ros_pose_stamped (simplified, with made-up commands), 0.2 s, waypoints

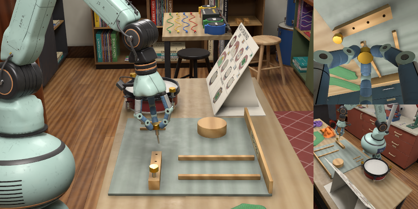R -202 -441 1013, -6 -14 -99, 60 -79 7, 19, tips 0 -18 146, 15 8 146, -16 10 146. Base. Camera -1341 -509 1538, 92 5 -38, 4 -100 -3
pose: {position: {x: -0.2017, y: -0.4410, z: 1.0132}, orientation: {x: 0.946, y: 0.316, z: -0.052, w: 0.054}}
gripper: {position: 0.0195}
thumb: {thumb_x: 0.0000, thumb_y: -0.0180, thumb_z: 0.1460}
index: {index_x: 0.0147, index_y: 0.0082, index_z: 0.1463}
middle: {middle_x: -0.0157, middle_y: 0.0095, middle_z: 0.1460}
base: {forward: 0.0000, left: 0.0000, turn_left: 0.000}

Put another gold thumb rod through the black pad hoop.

pose: {position: {x: -0.1508, y: -0.4467, z: 1.0238}, orientation: {x: 0.887, y: 0.434, z: -0.110, w: 0.109}}
gripper: {position: 0.0052}
thumb: {thumb_x: 0.0000, thumb_y: -0.0090, thumb_z: 0.1420}
index: {index_x: 0.0017, index_y: 0.0003, index_z: 0.1393}
middle: {middle_x: -0.0037, middle_y: 0.0015, middle_z: 0.1400}
base: {forward: 0.0001, left: 0.0001, turn_left: 0.000}
